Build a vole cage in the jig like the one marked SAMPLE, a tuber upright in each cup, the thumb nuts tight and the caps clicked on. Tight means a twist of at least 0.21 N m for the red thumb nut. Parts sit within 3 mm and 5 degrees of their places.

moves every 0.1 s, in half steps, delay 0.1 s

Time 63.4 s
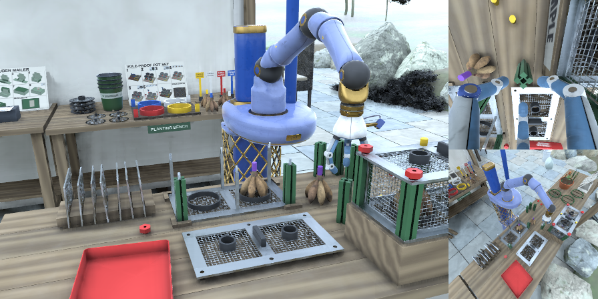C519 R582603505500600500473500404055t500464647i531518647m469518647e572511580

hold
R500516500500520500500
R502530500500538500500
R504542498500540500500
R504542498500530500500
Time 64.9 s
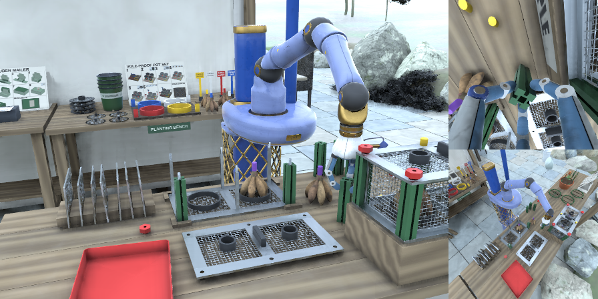C519 R582617505500600500448500415028t500479645i520510646m480510646e574518577

hold
Rt500520490i471485482m529485482
R498496502t500519490i472486482e506498503
R490478503500504500500
R478458506500508500500
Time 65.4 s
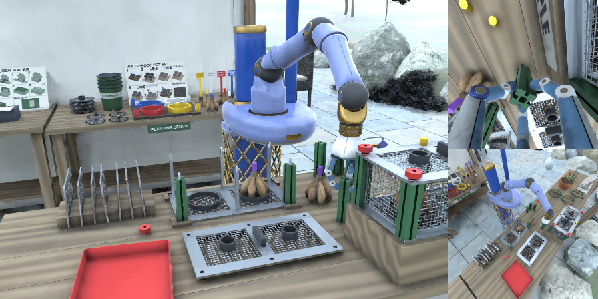C519 R582616505500600500448500415027t500480644i520510645m480510646e575518578

R447444513500516500500
R422440520500522500500
R408438521500526500500
R404440523502528500500
R402442521502528502500
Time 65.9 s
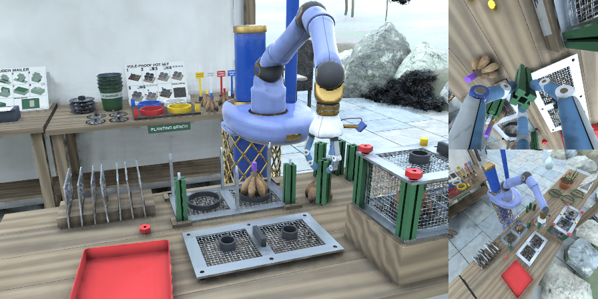C519 R565602509501600499433500425027t500480644i520510645m480510646e569506583

R400444522502528502500
R402444521502528500500
R402446521502530500500t500518491i471487482m529486482
R400444522500530502500
R400446522500528502500
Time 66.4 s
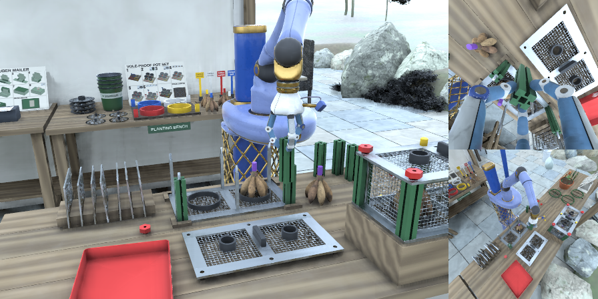C519 R539587515501600500416501445027t500480644i520510645m480510646e559496588

R400446522502528500500
R400450522502528500500
R404454521502526502500
R412462521502524502500e474500498
R437484512500516500500
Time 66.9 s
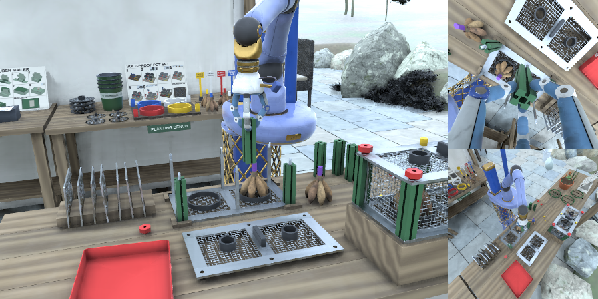C519 R513574521500600501405501468027t500480644i520510645m480510646e549491591

R466506505500508500500
R486510503
R496504502500502502500
Ri471488482m529487482
hold
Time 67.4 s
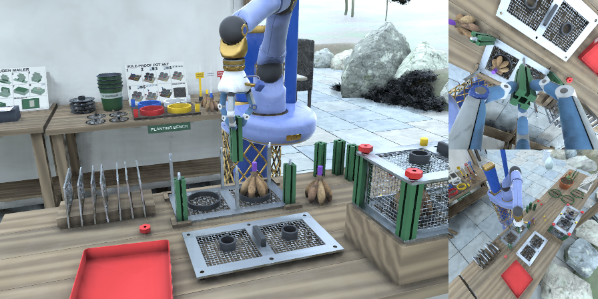C519 R506575522500600501404500474027t500480644i520510645m480510646e546492590

hold
hold
R502508498
R502518498498500502500
R502524498
R500524500
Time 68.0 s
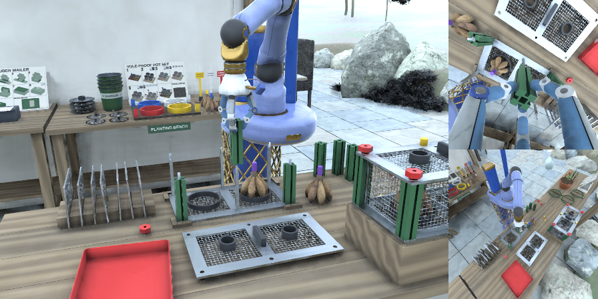C519 R506577522499600500404499474027t500480644i520510645m480511646e546492589

R500526500
R500528500t500517492i471489483m529488482
R500530500
R500528500
R500516500
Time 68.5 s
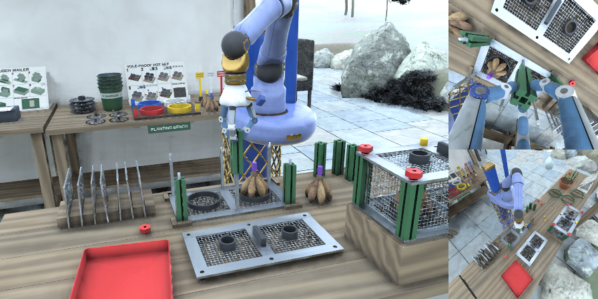C519 R506585522499600500404499474027t500481644i520511645m480511646e546494587

R500504500t500515492
hold
Rt500515493i472490484m528488483
hold
Rt500514493
R500504500
R500528500
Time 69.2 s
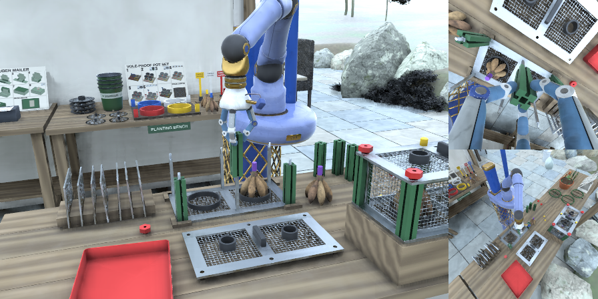C519 R506586521499600500404499474027t500480644i520511645m480511646e546495587

R500558500
R500586500
R500598500
R500590500
R500574498
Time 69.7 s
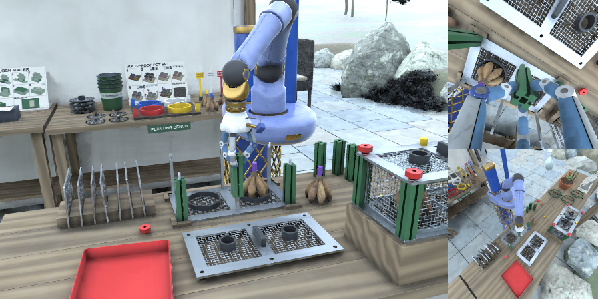C519 R506605522499600500403499474027t500480644i519511645m480511646e546501581

R500554498
R502540498
R502522498i472490484m530489483
Rt500510495i478491489m523490488
Rt500503499i492497497m509497497
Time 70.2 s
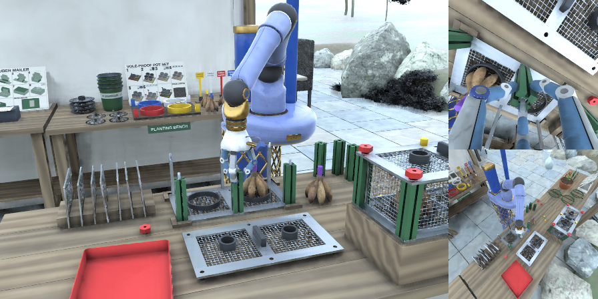C519 R506616522499600500404499474027t500481644i519511645m480511646e545507577

Rt500499500i501500500m500500501
Rt500499500i501501500m499501500
Rt500498500i502501500m499501500
Rt500498500i502501500m499501499
Rt500493501i505503501m497503500
Rt500491501i506504501m495505500
hold
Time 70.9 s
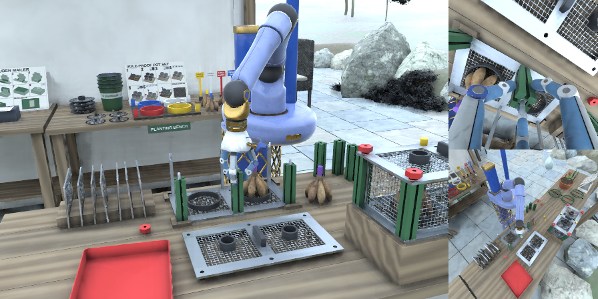C519 R507616521499600500404499474035t500476645i523512646m476512646e545507577

Rt500495501i504503500
hold
Rt500498501
hold
hold
R500472500
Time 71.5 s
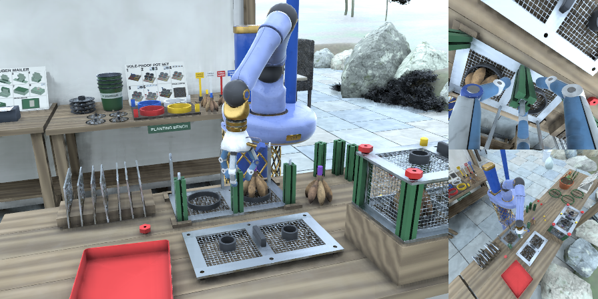C519 R507616521499600500404499474050t500467647i528516646m471516646e545507577

R504442502t500503500i499499500m502499500
R525430508t500505500i497498500m504498500
R550434515
R577452523i497498500m503498500
R597472529t500505498i494497498m506497498
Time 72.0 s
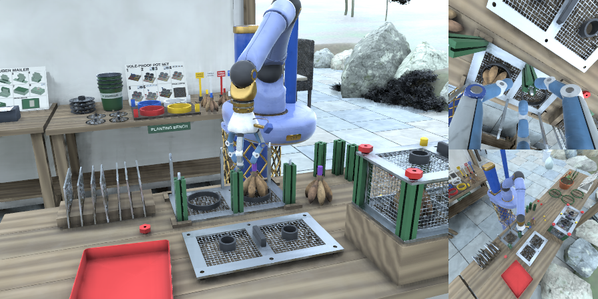C519 R514602523499600499404499474042t500472647i526515646m475515646e548499583

R605484530t500501500i499500500m501499500e558472541
R607490530t500499501i500500501
R610494532t500498501
R608496532
R607500530502500498500
